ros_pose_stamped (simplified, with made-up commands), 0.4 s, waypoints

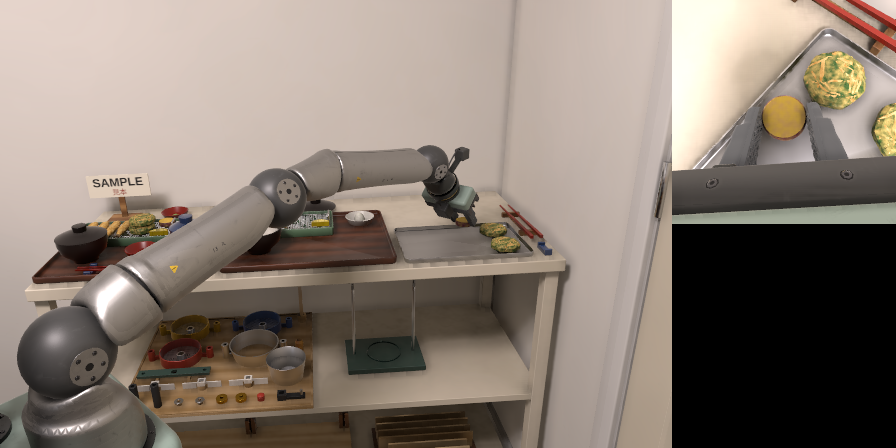R 913 -50 864, 67 2 -74, 3 -100 0, 38. Base. Camera -138 -672 1333, 66 65 -37, 69 -72 -4
pose: {position: {x: 0.9126, y: -0.0504, z: 0.8639}, orientation: {x: -0.933, y: -0.013, z: -0.360, w: 0.006}}
gripper: {position: 0.0382}
base: {forward: 0.0000, left: 0.0000, turn_left: 0.000}

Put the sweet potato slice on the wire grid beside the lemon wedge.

pose: {position: {x: 0.9090, y: -0.0486, z: 0.8865}, orientation: {x: -0.933, y: -0.017, z: -0.360, w: 0.007}}
gripper: {position: 0.0370}
base: {forward: -0.0001, left: -0.0001, turn_left: 0.000}
